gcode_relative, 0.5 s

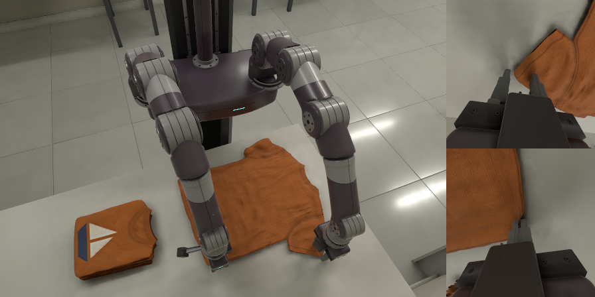R 539 -87 821, 1 0 -100, 99 13 1, 3. L 579 244 826, 0 0 -100, -99 -15 0, 40. Base. Camera 762 -112 1732, -57 12 -82, 21 98 0

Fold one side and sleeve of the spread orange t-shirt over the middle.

T1 G91 G1 X0.0 Y0.0 Z0.0 A0.0 B0.0 C0.0 S0.0
T2 G91 G1 X0.1 Y-0.9 Z-2.0
